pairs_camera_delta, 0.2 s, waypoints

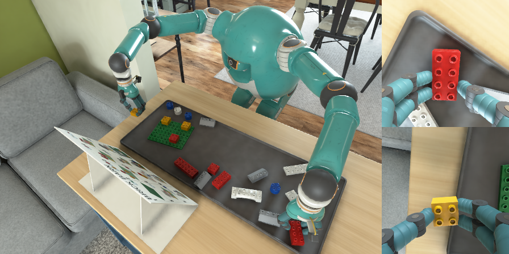R -242 -72 1066, 8 69 72, 89 27 -36, 25, tips 0 -21 145, 12 21 146, -12 21 146. L 306 290 718, 9 69 72, -99 -2 14, 29, tips 0 23 146, 12 -23 147, -12 -23 147. Base. Camera 775, -8 -69 -72

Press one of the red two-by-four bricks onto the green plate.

R: position x=+0 y=+0 z=+0 grip=-15 thumb thumb_x=+0 thumb_y=+32 thumb_z=-16 index index_x=+0 index_y=-27 index_z=-12 middle middle_x=+0 middle_y=-26 middle_z=-12 | L: position x=+0 y=+0 z=+0 grip=-18 thumb thumb_x=+0 thumb_y=-25 thumb_z=-12 index index_x=+0 index_y=+19 index_z=-7 middle middle_x=+0 middle_y=+20 middle_z=-8 | base forward=+0 left=+0 turn_left=+0.0
